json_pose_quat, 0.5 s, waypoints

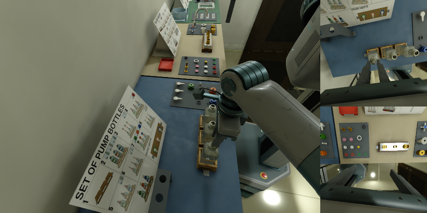R 439 -381 277, 0 0 -100, 0 -100 0, 128. L 381 460 186, 0 0 -100, 12 -99 0, 24. Base. Camera 441 742 662, 28 -58 -77, -93 -36 -7
{"right": {"position": [0.439, -0.381, 0.277], "rotation": [0.000, -1.000, 0.000, 0.001], "gripper": 0.128}, "left": {"position": [0.381, 0.460, 0.186], "rotation": [0.001, -0.998, -0.061, 0.001], "gripper": 0.024}, "base": [0.000, 0.000, 0.000]}

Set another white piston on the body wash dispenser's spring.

{"right": {"position": [0.440, -0.381, 0.277], "rotation": [0.001, -1.000, 0.000, 0.001]}, "left": {"position": [0.405, 0.382, 0.205]}}
